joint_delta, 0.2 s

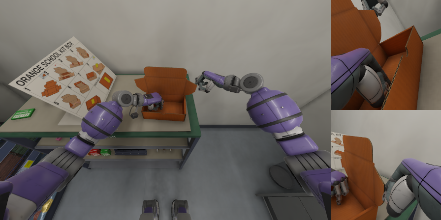R joints 43 40 -20 96 86 -49 -12, 542 -144 1024, 12 60 -79, 82 39 42, 0, tips 21 44 80, 17 50 125, 6 43 75, -10 40 66. L joints 43 25 -33 92 65 -53 -37, 511 29 902, 17 -28 -95, -47 82 -33, 0, tips 21 -44 80, 17 -51 125, 6 -44 75, -10 -40 66. Torso joints 497. Base. Head 0 52. Camera 122 -1 1384, 62 0 -79, 0 -100 0

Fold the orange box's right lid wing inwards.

R433504516578451574514500t500500500i500502501m500500500r500500500 L498499497495497499499500t501500500i501510497m500500500r500500500 B500500500 E501499
